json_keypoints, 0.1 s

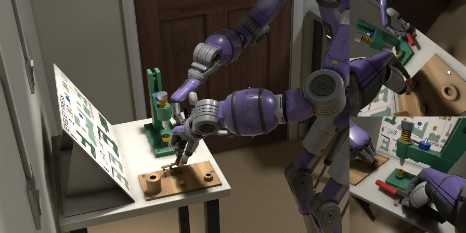R 485 -55 47, -3 36 -93, 100 6 -1, 7, tips 16 37 125, 20 60 125, 3 57 125, -13 54 122. L 566 148 46, 37 1 -93, -1 100 1, 4, tips 15 -33 124, 16 -61 125, 6 -44 72, -10 -40 64. Base. Camera 831 1398 904, -18 -86 -49, -97 24 -7
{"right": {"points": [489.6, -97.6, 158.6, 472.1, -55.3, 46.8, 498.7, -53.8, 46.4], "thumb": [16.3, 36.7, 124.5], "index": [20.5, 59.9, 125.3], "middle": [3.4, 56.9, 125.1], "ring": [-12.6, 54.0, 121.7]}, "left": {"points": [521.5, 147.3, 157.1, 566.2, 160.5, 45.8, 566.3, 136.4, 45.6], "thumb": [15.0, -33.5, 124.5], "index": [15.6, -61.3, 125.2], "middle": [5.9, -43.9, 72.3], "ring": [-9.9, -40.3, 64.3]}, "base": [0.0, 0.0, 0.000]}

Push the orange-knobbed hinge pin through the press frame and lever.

{"right": {"points": [496.5, -94.8, 202.1, 478.6, -51.7, 91.2, 498.5, -50.5, 90.2], "thumb": [16.0, 53.5, 118.4], "index": [20.4, 49.5, 122.0], "middle": [3.9, 51.6, 122.9], "ring": [-12.7, 51.5, 120.5]}, "left": {"points": [509.5, 144.8, 192.1, 553.3, 159.0, 80.8, 554.8, 139.1, 80.7], "thumb": [17.1, -50.6, 117.7], "index": [18.6, -45.3, 120.2], "middle": [5.9, -43.9, 69.3], "ring": [-9.9, -40.3, 61.3]}, "base": [0.2, 0.1, 0.000]}
